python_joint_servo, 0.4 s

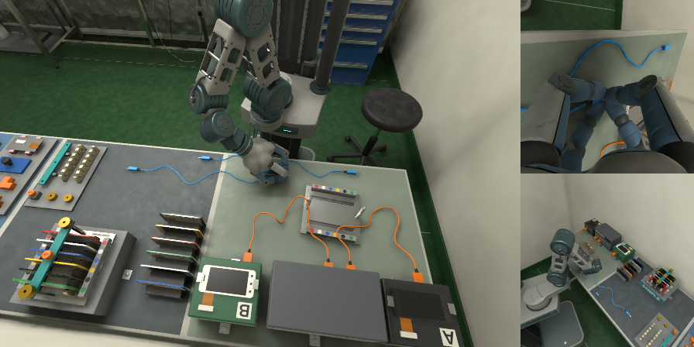R joints -9 40 8 146 -49 49 -59, 394 142 28, -18 68 -71, 56 66 50, 5, tips 0 -16 154, 8 0 151, 0 8 151, -16 0 155. Torso joints 518. Base. Camera 822 217 689, -51 -18 -84, -34 94 0
arm.servo_j([-0.161, 0.694, 0.147, 2.555, -0.858, 0.852, -1.025])
arm.gripper.move(0.005)
arm.move_thumb(0.000, -0.016, 0.154)
arm.move_index(0.008, 0.000, 0.151)
arm.move_middle(0.000, 0.008, 0.151)
arm.move_ring(-0.016, 0.000, 0.155)
torso.move(0.518)
base.move(0.000, 0.000, 0.000)

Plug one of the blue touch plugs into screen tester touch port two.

arm.servo_j([-0.290, 0.950, 0.023, 2.510, -1.023, 0.938, -0.796])
arm.gripper.move(0.000)
arm.move_thumb(0.000, 0.016, 0.130)
arm.move_index(-0.029, 0.000, 0.114)
arm.move_middle(0.000, -0.029, 0.114)
arm.move_ring(0.030, 0.000, 0.110)
base.move(0.000, 0.000, -0.001)
